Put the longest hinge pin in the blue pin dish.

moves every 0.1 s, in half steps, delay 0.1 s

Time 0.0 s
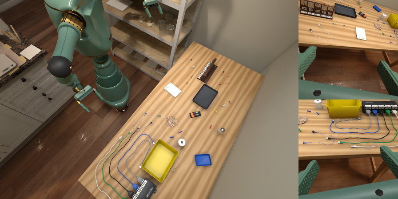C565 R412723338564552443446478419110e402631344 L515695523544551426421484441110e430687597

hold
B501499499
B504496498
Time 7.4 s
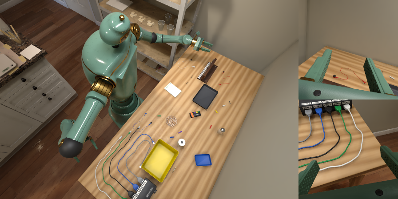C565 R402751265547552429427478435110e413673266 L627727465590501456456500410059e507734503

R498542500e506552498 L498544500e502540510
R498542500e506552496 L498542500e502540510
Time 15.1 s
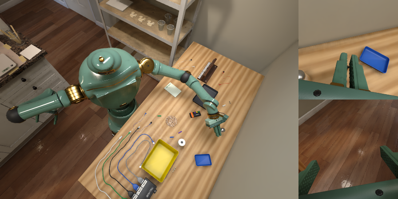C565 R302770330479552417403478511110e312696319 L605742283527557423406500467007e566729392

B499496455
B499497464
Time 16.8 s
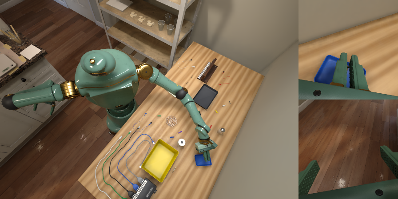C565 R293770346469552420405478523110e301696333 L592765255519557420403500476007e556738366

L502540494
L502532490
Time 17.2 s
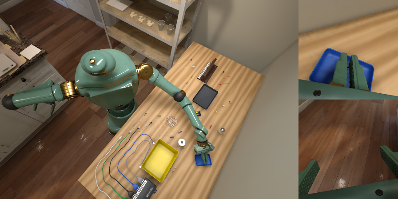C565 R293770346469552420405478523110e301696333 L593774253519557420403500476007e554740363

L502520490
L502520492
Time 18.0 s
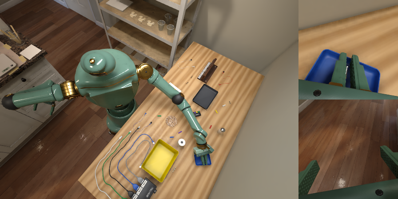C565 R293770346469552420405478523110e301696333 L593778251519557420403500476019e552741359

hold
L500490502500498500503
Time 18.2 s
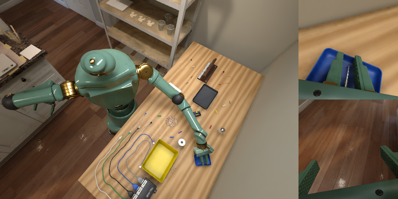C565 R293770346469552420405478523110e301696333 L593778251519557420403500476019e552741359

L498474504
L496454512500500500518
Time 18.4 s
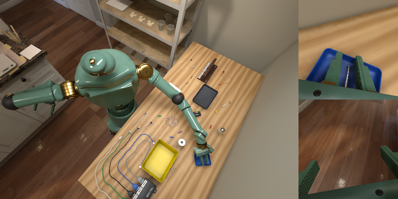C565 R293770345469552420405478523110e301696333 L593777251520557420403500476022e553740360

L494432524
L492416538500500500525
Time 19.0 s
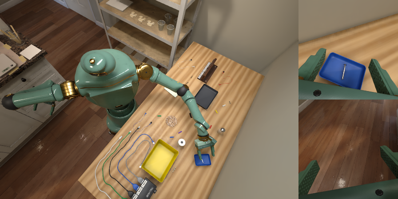C565 R293770346469552420405478523110e301696334 L591754262520557420403500476080e562732376

L496478514
hold
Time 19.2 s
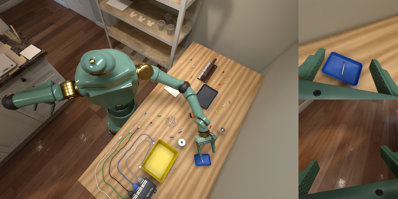C565 R293770346469552420405478523110e301696334 L590750265520557420403500476080e563731378

hold
hold
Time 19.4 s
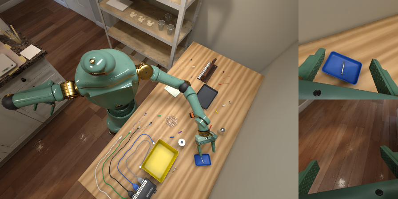C565 R293770346469552420405478523110e301696333 L590749265519557420403500476080e563731378

hold
hold
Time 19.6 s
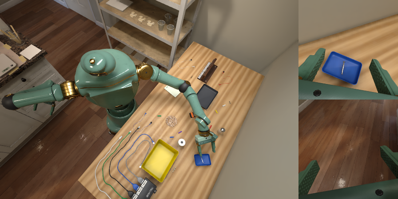C565 R293770346469552420405478523110e301696333 L590749265519557420403500476080e563731378

L498498500
hold
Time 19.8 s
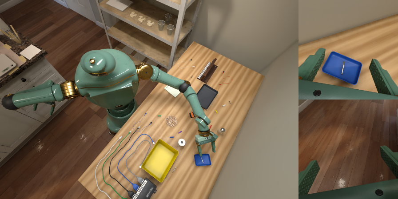C565 R293770346469552420405478523110e301696333 L590749265519557420403500476080e563731378

hold
hold
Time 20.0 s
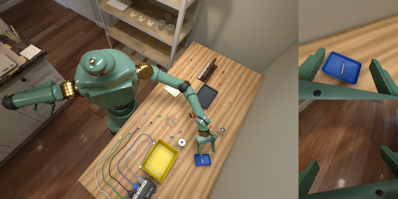C565 R293770346469552420405478523110e301696333 L590749265519557420403500476080e563731378

done
